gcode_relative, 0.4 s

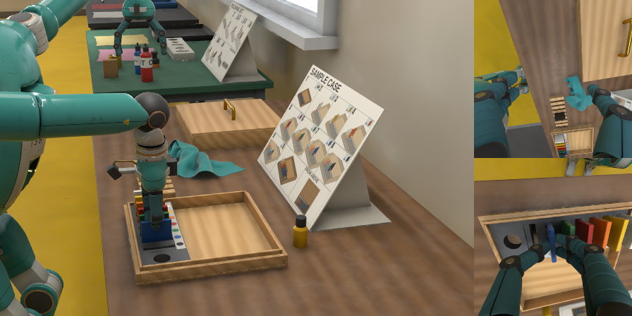R 466 -364 77, -2 16 -99, -20 97 16, 3, tips 0 -11 145, 12 9 146, -12 10 146. L 365 298 277, 1 0 -100, 100 0 1, 110, tips 0 64 146, 12 -63 146, -12 -63 146. Base. Camera 610 -1465 638, 1 93 -36, 100 -1 0

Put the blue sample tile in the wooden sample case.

T1 G91 G1 X0.0 Y0.0 Z0.0 A0.0 B0.0 C0.0 S9.5
T1 M100 (thumb) 0.0 -7.7 1.4
T1 M100 (index) 0.0 5.6 1.2
T1 M100 (middle) 0.0 5.6 1.2
T2 G91 G1 X0.0 Y0.0 Z0.0 A0.0 B0.0 C0.0 S110.1
